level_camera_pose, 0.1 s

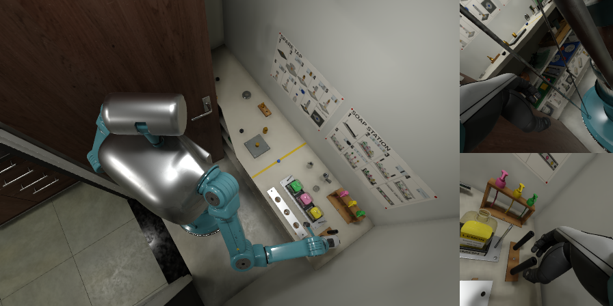R 413 1201 6, 3 100 1, 100 -3 6, 39, tips 15 20 124, 24 74 125, 6 74 125. L -307 1374 498, 4 100 0, -98 4 -21, 45, tips 15 -17 124, 24 -76 125, 7 -77 125. Base. Camera 2169, -2 94 34, 100 2 0
R603800251503600501600497506039t500500500i500500500m500500500 L423843374504600500402504479045t500500500i500500500m500500500 B500500500

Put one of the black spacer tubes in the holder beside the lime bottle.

R603805251503600501600497506031t500504500i500495500m500495500 Li500499499
